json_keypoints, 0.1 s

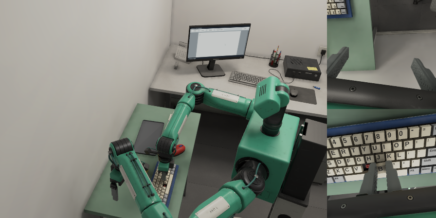R 472 131 66, -1 0 -100, 28 -96 0, 16. L 520 431 273, 0 0 -100, 0 100 0, 110. Base. Camera 34 1175 1317, 32 -74 -59, -90 -43 4
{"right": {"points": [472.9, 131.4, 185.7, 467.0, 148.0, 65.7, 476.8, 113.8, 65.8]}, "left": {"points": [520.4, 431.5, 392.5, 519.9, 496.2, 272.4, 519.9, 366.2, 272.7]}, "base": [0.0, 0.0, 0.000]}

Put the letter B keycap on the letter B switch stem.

{"right": {"points": [459.3, 153.7, 183.4, 455.9, 163.9, 63.4, 460.5, 144.4, 63.3]}, "left": {"points": [520.5, 430.8, 392.7, 520.0, 495.6, 272.6, 520.1, 365.6, 272.8]}, "base": [-0.1, -0.1, 0.000]}
